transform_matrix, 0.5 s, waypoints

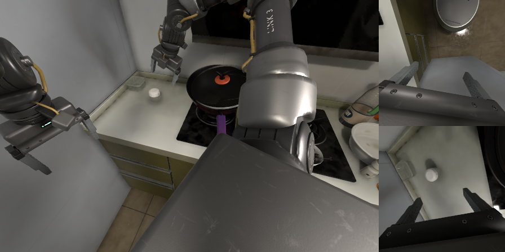R 558 -524 196, 38 0 -92, -91 -15 -38, 100. L 451 -76 238, 0 0 -100, 0 100 0, 110. Camera 96 -66 552, 39 -56 -73, -82 -57 0
right matrix: 0.136 -0.914 0.381 0.558 -0.989 -0.149 -0.005 -0.524 0.061 -0.377 -0.924 0.196; gripper: 0.100
left matrix: -1.000 0.000 0.000 0.451 0.000 1.000 0.001 -0.076 0.000 0.001 -1.000 0.238; gripper: 0.110

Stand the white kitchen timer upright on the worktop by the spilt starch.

right matrix: 0.668 -0.505 0.547 0.605 -0.602 -0.798 -0.002 -0.539 0.437 -0.328 -0.837 0.145
left matrix: -1.000 0.000 -0.001 0.451 0.000 1.000 0.001 -0.076 0.001 0.001 -1.000 0.238
